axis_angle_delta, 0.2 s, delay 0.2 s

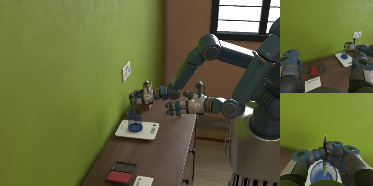R 691 -30 1002, 95 22 -21, 22 -98 0, 0, tips 0 -12 108, 16 8 111, -15 8 112. L 395 302 1191, 94 -32 -14, -32 -95 2, 115, tips 0 72 116, 15 -71 117, -15 -71 117. Camera 227 1443 1790, 25 -86 -44, -96 -26 -3

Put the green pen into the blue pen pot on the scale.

right position: -1.1 -0.3 -5.1; rotation: 0.51 -0.86 0.05 0.1; thumb: 0.0 1.0 -0.8; index: -0.1 -1.0 -0.9; middle: 0.0 -0.9 -0.7
left position: 0.0 0.0 0.0; rotation: 0.38 -0.84 -0.40 0.1
